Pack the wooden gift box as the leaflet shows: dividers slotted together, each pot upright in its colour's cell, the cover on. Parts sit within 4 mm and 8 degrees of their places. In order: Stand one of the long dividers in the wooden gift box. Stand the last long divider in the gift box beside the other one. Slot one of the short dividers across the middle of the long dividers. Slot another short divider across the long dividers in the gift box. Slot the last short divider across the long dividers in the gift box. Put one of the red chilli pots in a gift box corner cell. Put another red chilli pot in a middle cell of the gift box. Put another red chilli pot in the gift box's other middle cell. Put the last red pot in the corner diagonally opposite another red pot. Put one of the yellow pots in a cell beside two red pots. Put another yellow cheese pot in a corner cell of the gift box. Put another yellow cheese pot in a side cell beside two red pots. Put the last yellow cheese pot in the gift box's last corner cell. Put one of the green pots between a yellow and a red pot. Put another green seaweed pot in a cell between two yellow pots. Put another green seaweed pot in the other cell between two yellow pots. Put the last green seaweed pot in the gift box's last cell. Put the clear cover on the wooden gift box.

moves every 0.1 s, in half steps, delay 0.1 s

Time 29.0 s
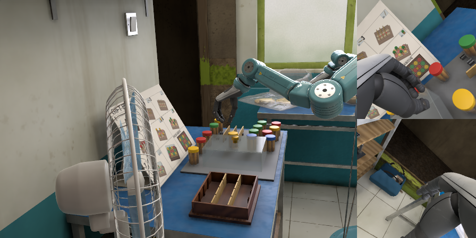C516 R673607686505600498409506541096t515488623i521606624m504606625e764572676 L543594581499600500594501466012t515467625i521440625m504439625e609564516

L503526612501500498500
L503546599
L504564583
L503566551
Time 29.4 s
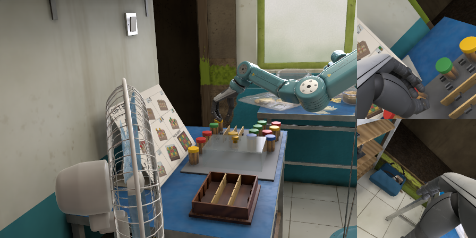C516 R673607686505600498409506541096t515488623i521606624m504606625e764572676 L544603602500600500594500466012t515467625i521440625m504439625e608565534

L501556523500500500500
L500534506
hold
L501502498
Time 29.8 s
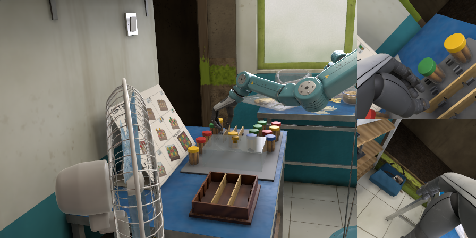C516 R673607686505600497409506541096t515488623i521606624m504606625e764572676 L544611606500600500594500466012t515467625i521440625m504439625e610566538

hold
hold
hold
L500516500
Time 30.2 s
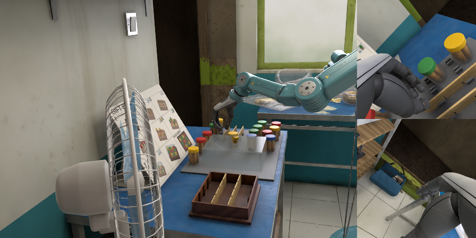C516 R673607686505600497409506541096t515488623i521606624m504606625e764572676 L544611606500600500594500466012t515467625i521440625m504439625e610567538

L501532498t500496500i500501501m500502501
L501538498t500494500i500504501m500504501
L500530500t500494500i500505500m500505500
L500518500t500494500i500507500m500506500
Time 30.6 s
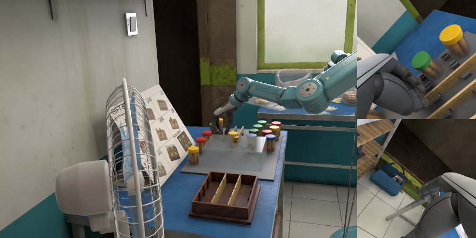C516 R673607686505600497409506541096t515488623i521606624m504606625e764572676 L544618605500600500594500466004t515462625i521442626m504443626e612568539

Lt500495500i500507500m500506500
L500502500t500499500m500505500
Lt500493498i499504498m500501499
Lt501487495i499505496m500502497
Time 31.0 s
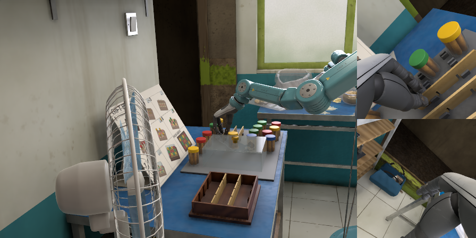C516 R673607686505600497409506541096t515488623i521606624m504606625e764572676 L544618605500600500594500466000t515462626i522447627m504447626e612569539

L500498500t501483493i499507496m500502497
L500480500t501485494
L498460499t501487495m501505498
L498446499t501488496i499510496
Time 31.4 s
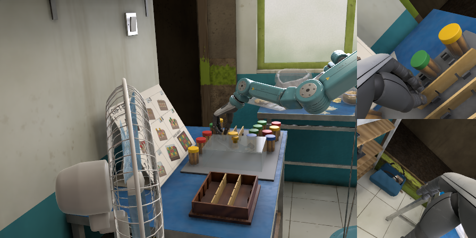C516 R673607686505600497409506541096t515488623i521606624m504606625e764572676 L544615605500600500594500466000t515458624i521445626m504445625e611568538

L499438496500498500500
L500422479500492500500
L500414458500486500500e481478467
L497422434498476499500e482480455
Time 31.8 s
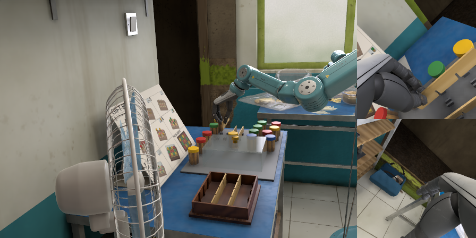C516 R673607686505600497409506541096t515488623i521606624m504606625e764572676 L544599601500600500596500471000t515459624i521446625m504445625e608564534

L495438413498468501500e491488447
L496458398498464501500
L497474393498462499500
L498488391498462499500
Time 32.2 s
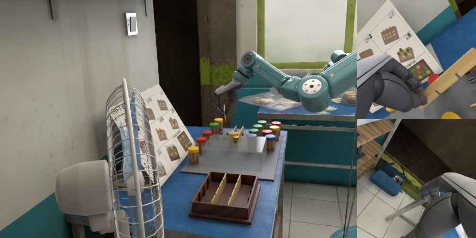C516 R673607686505600497409506541096t515488623i521606624m504606625e765572676 L544589584499600499600501492000t515459624i521446625m504445625e607563525

L496496390498462501500
L496500390498460501500
L496502390498460501500
L495502392498462501500e513494445
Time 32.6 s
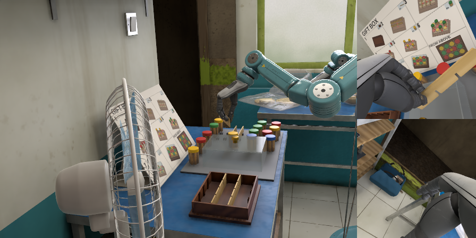C516 R673607686505600497409506541096t515488623i521606624m504606625e765572676 L543588558498600498597502524000t515459624i521446625m504445625e611564510

L495500392498462501500e513490445
L497500393498462501500
L497500393498462501500
L495500392498462501500
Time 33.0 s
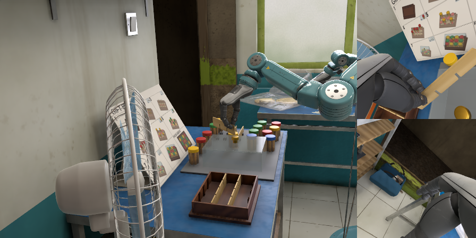C516 R673607686505600497409506541096t515488623i521606624m504606625e765572676 L543588535498600496587504550000t515459624i521446625m504445625e615563499

L495500392498462501500
L497500393498462501500
L497500393497460503500
L497504393499460504500t502487495i499508496e515484465
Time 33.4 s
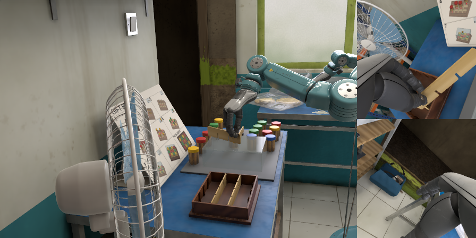C516 R673607686505600497409506541096t515488623i521606624m504606625e764572676 L542588511498600494569506572000t515459624i521446625m504445625e618560491

L497508393499462504500
L495516392499462504500
L496530396497464503500
L497550407497468503500
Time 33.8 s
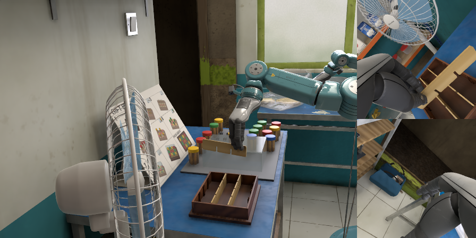C516 R673607686505600497409506541096t515488623i521606624m504606625e765572676 L542592489497600493546508588000t515458624i521445625m504445625e621558485

L499562422499474504500
L500564452499484502500
L500552479498492501500
L499532496
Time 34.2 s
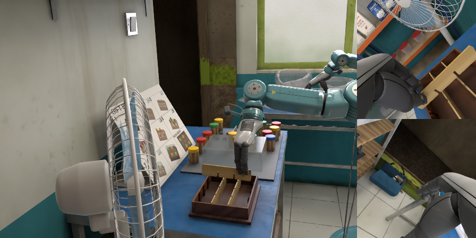C516 R673607686505600497409506541096t515488623i521606624m504606625e764572676 L542603477497600492534508594000t515458624i521445625m504445625e623560485

L500512500500500500500
L500500500500500500500
hold
hold
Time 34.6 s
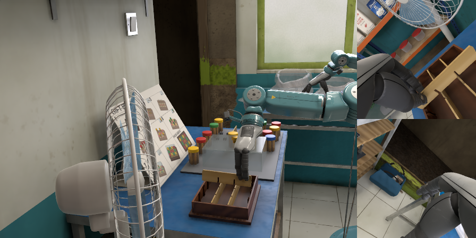C516 R673607686505600497409506541096t515488623i521606624m504606625e764572676 L542606477497600492534509594000t515458624i521445625m504445625e623562486

hold
L501510504501504498500
L502518507499506496500
L503520505
L501516502
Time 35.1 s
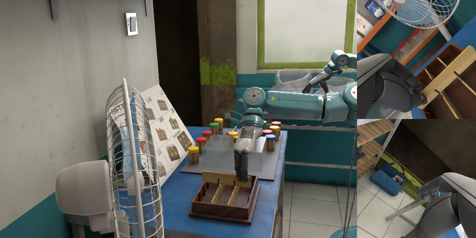C516 R673607686505600497409506541096t515488623i521606624m504606625e764572676 L542608478499600491536509593000t515458624i521445625m504445625e623562487

L502514501
L501510498501502498500
L500508500
L499508502499500498500
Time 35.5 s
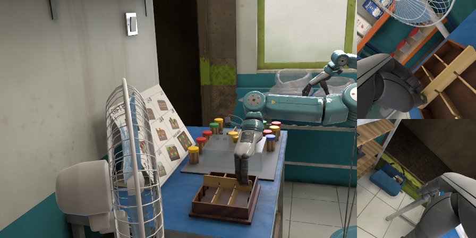C516 R673607686505600497409506541096t515488623i521606624m504606625e764572676 L542611478499600491537508593000t515458624i521445625m504445625e623563487

L499510502
L498510499499500498500
Lt501488496i500509498m500506497
hold
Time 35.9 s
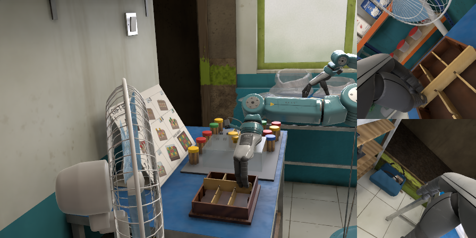C516 R673607686505600497409506541096t515488623i521606624m504606625e764572676 L542613478501600491537508593000t515458624i521445625m504445625e622564488

hold
hold
L502502501501500502500
L502504501502500507500
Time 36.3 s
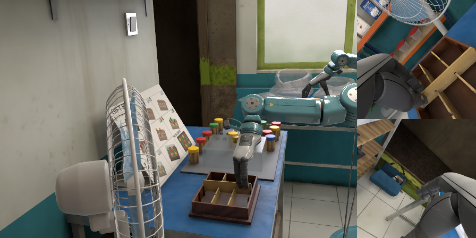C516 R673607686505600497409506541096t515488623i521606624m504606625e764572676 L542613478501600490537508593000t516459625i522446626m504446625e623564488

L502512499
L502522499
L500526500
L500524500e499502502
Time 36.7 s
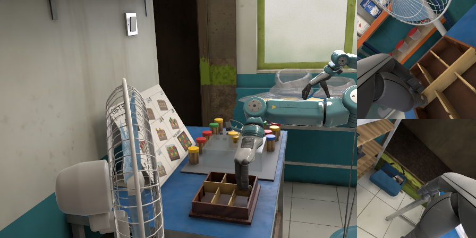C516 R673607686505600497409506541096t515488623i521606624m504606625e764572676 L542616478498600491537509593000t516459625i522446626m504446625e624565488

hold
L502504501
hold
hold
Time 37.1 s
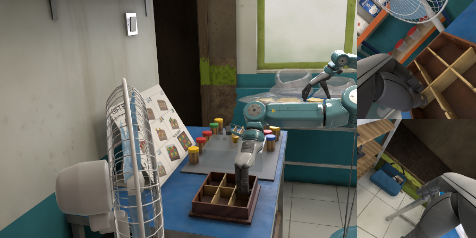C516 R673607686505600497409506541096t515488623i521606624m504606625e764572676 L542618478498600491537509593000t516459625i522445626m504445625e624565488

Lt501494498i499504498m500502499
Lt499500500i500501500m500501500
Lt500501500i500499500m500499500
L500502500t500502500i500498500m500498500
Lt500502500i500498500m500498500
L499496502t500503500i500497500m500497500
L499480502t500506500i500495500m500495500
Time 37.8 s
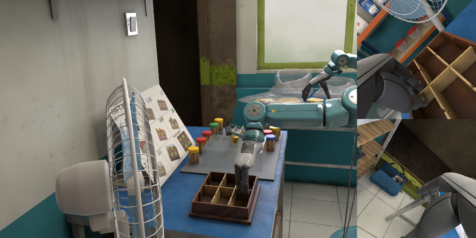C516 R673607686505600497409506541096t515488623i521606624m504606625e764572676 L542618478498600491537509593003t516461625i522443626m504443625e624565488

L501458502m500497500
L502432515502506501500i500498499m500498500
L503416532501512498500
L505420558501520498500
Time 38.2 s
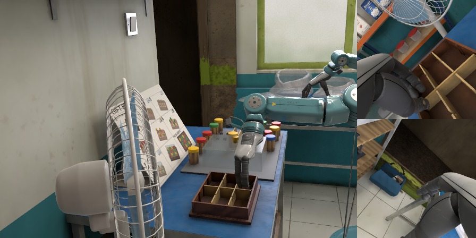C516 R673607686505600497409506541096t515488623i521606624m504606625e764572676 L543608480498600492539508592012t515467625i522439626m504440625e624561485

L506436581501528496500
L508456597501534496500i499500500
L508472603501538496500e490500514
L509484607503538497500e488504519
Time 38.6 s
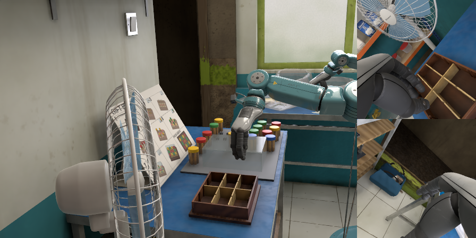C516 R673607686505600497409506541096t515488623i521606624m504606625e764572676 L544595498498600493558507581012t515467625i521439625m504439625e622561486

L509494607503538497500e486510525
L509498607501538496500e486514531
L509500607501538496500e485514535
L509500605503538497500e484512537
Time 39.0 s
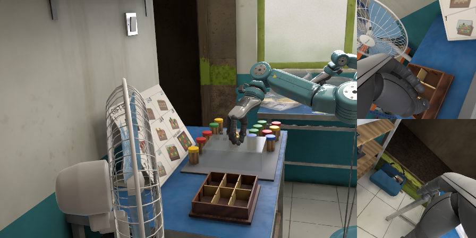C516 R673607686505600497409506541096t515488623i521606624m504606625e764572676 L545594518498600494576505564013t515467625i521439625m504439625e620562490

L509500605503538497500
L509500607503538497500
L509500607502538499500
L509500607502538499500
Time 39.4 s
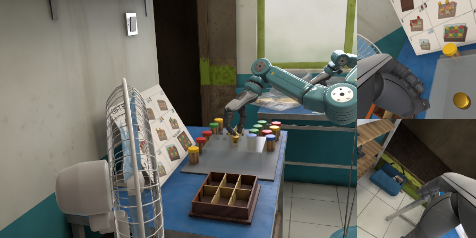C516 R673607686505600498409506541096t515488623i521606624m504606625e764572676 L547594544499600496593502538013t515467625i521439625m504439625e615566502

L509500607502538499500
L509502607503538497500
L509502605502538499500e484498552
L508504605502538499500e484496552
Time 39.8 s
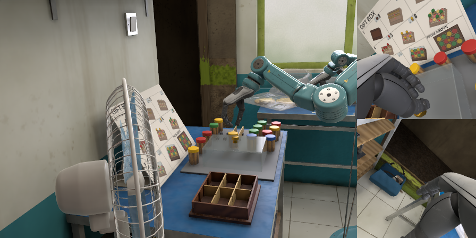C516 R673607686505600498409506541096t515488623i521606624m504606625e764572676 L549594566500600497599501510013t515467625i521439625m504439625e612567513

L508508605502538499500
L509518605502538499500
L510528604504536499500
L508548590504532499500
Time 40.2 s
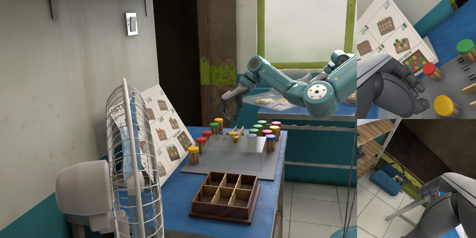C516 R673607686505600497409506541096t515488623i521606624m504606625e764572676 L550596589500600498598500482013t515467625i521439625m504439625e610567525

L507564573502526501500
L505564545502516501500
L502554521502508501500
L501532504
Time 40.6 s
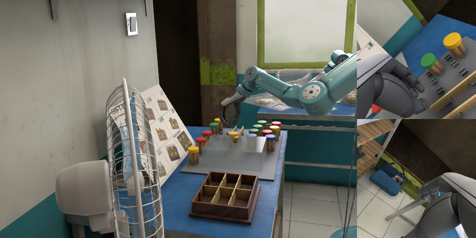C516 R673607686505600497409506541096t515488623i521606624m504606625e764572676 L551608603500600500594500467013t515467625i521439625m504439625e612570532

hold
hold
hold
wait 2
L498500499
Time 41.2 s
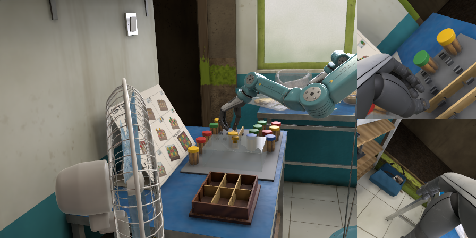C516 R673607686505600497409506541096t515488623i521606624m504606625e764572676 L551611603500600500594500466013t515467625i521439625m504439625e612570532

hold
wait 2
L500516500
L501532498t500496500i500502500m500503500
L501538498t500494500i500504500m500505500
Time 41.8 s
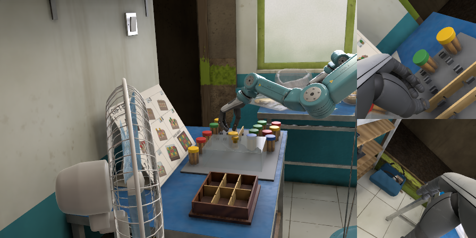C516 R673607686505600497409506541096t515488623i521606624m504606625e764572676 L551614603500600500594500466012t516466625i521439625m504440625e613571532

L500532500i500504500m500505500
L500520500t500494500i500505500m500505500
Lt500494500i500505500m500505500
Lt500499499i500505500m500505500
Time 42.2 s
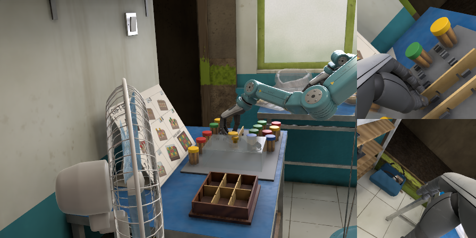C516 R673607686505600497409506541096t515488623i521606624m504606625e764572676 L551619602500600500594500466001t515461625i521444625m504445626e614572533

L500500500t500498499m500501499
Lt500492497i500503498m500502498
L500498500t501486496i500504498m501503498
L500480500t501483494i500506497m501504498
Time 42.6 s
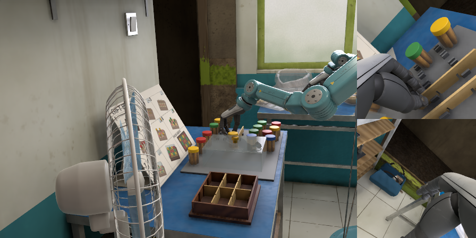C516 R673607686505600497409506541096t515488623i521606624m504606625e764572676 L551619602500600500594500466000t515461625i521446625m504446625e614572532

L500458500i499507497m501505498e487484494
L500442500t501486495i499508497e483480493
L500436494500498500500m500506497e483480493
L497422476500492500500e482478484
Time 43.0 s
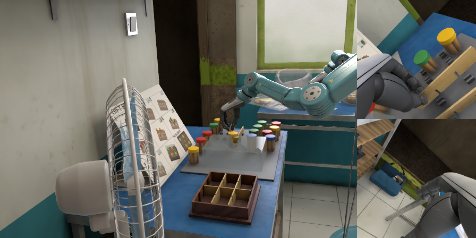C516 R673607686505600497409506541096t515488623i521606624m504606625e764572676 L551608602500600500594500467000t516459624i521445625m505446626e611569531

L493412454500486500500
L491422428498476499500
L489440407498468499500
L489462394498464499500
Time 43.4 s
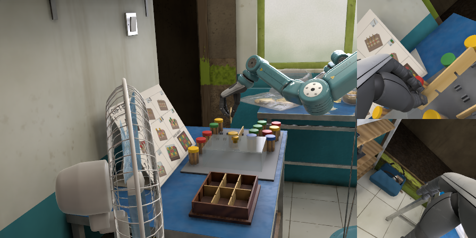C516 R673607686505600497409506541096t515488623i521606624m504606625e765572676 L550592588499600500598501482000t516459624i521445625m504446625e609565523

L488478388498462501500
L487490385498462501500
L487496385498462499500
L487500385498462499500e512490439
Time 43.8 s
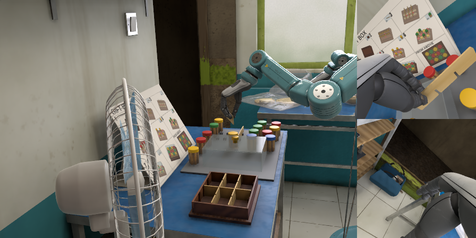C516 R673607686505600497409506541096t515488623i521606624m504606625e765572676 L548588564499600499600501510000t516459624i521445625m504446625e612565510

L487500385496460501500
L487500385498460501500
L487502385498462501500
L487500385497462503500
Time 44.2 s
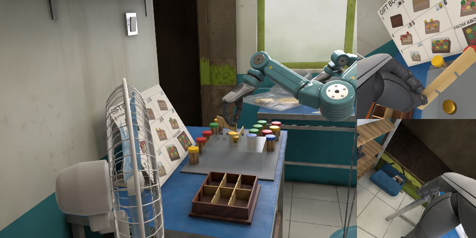C516 R673607686505600497409506541096t515488623i521606624m504606625e765572676 L545589540499600497593502537000t516459624i521445625m504446625e615563498

L487500385497462503500
L487500385498462501500
L487500385498462501500e515480459
L489500386497462503500e514478460
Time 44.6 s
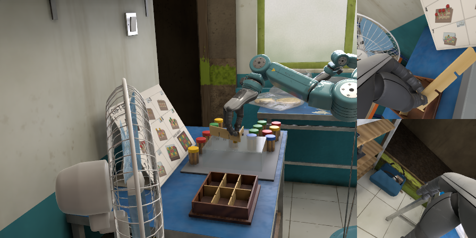C516 R673607686505600497409506541096t515488623i521606624m504606625e765572676 L543589515498600495579504562000t516459624i521445625m504446625e619560489

L489500386499462504500e514480467
L487504385499462504500e512484474
L487508385497462503500e508486481
L488516388497462503500e504490487
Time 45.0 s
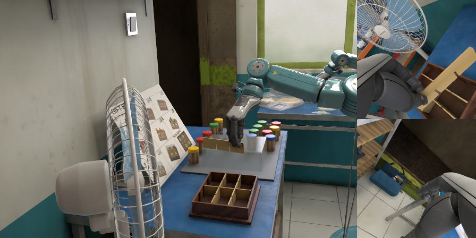C516 R673607686505600497409506541096t515488623i521606624m504606625e765572676 L540589490498600494558507581000t516459624i521445625m504446625e622556483

L489528392499462504500
L490548403499468504500
L491562420499474504500
L494564450498484501500
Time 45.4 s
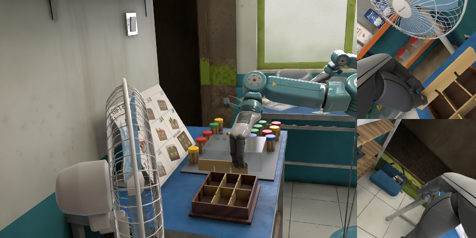C516 R673607686505600497409506541096t515488623i521606624m504606625e765572676 L539597472497600493539508592000t516459624i521445625m504446625e622556482

L496556478498492501500
L497532495
L500512500
hold
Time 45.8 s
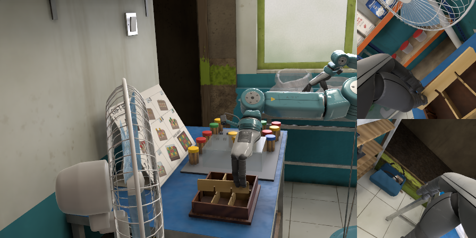C516 R673607686505600497409506541096t515488623i521606624m504606625e764572676 L538606467497600492533509594000t516459624i521445625m504446625e621558485

L499500502
hold
L500502500499502502500
L502506501501508504500
L502510501503510505500
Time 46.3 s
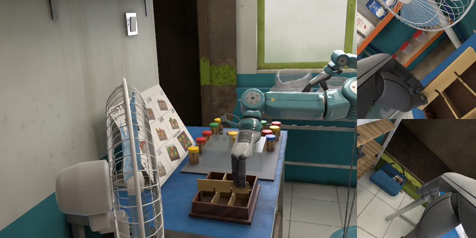C516 R673607686505600497409506541096t515488623i521606624m504606625e764572676 L538606467496600491535509593000t516459624i521445625m504446625e623559484

L502512501501510504500t501487495i500509496m500505498
L500512500
L500514500
L502514501
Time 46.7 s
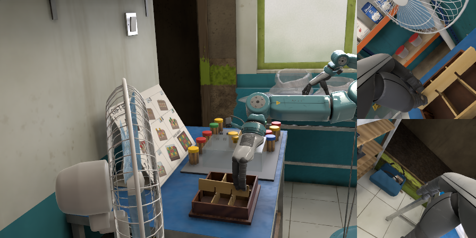C516 R673607686505600497409506541096t515488623i521606624m504606625e764572676 L538609467493599492539510591000t516459624i522446625m504446625e625560483

L502510501
L500508500
L500508500501500498500
L500510500499500496500
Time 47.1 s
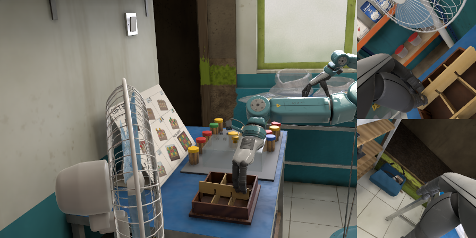C516 R673607686505600497409506541096t515488623i521606624m504606625e764572676 L539611467493599492539510591000t516459624i522446625m504446625e625560483

L498510499
L498508501
hold
hold
